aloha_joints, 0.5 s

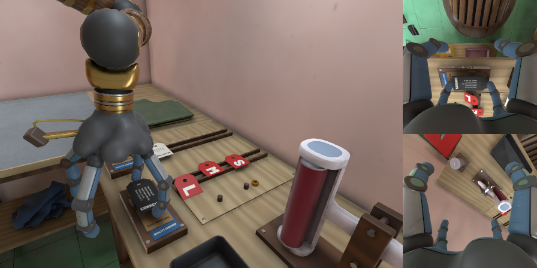R joints 67 90 -81 105 92 -98 -53, 645 -424 317, 0 0 -100, 0 100 0, 195, tips 0 -110 179, 109 0 179, 0 109 179, -109 0 179. L joints 25 69 -111 131 66 -85 69, 334 -32 52, -11 -4 -99, -76 65 6, 146, tips 0 84 179, 76 0 179, 2 -81 178, -83 2 178. Torso joints 360. Camera 304 -397 365, 44 77 -45, 87 -48 3
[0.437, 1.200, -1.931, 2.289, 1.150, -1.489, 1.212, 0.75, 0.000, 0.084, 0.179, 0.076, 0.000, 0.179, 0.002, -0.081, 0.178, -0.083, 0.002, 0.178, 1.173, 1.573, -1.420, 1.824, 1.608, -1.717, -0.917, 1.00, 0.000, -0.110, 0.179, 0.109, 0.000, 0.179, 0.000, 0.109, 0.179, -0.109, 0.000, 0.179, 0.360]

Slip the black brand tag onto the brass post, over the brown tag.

[0.433, 1.192, -1.943, 2.287, 1.120, -1.490, 1.234, 0.67, 0.000, 0.085, 0.179, 0.075, 0.000, 0.179, 0.000, -0.077, 0.179, -0.079, 0.000, 0.179, 1.173, 1.573, -1.420, 1.824, 1.608, -1.717, -0.917, 1.00, 0.000, -0.110, 0.179, 0.109, 0.000, 0.179, 0.000, 0.109, 0.179, -0.109, 0.000, 0.179, 0.360]
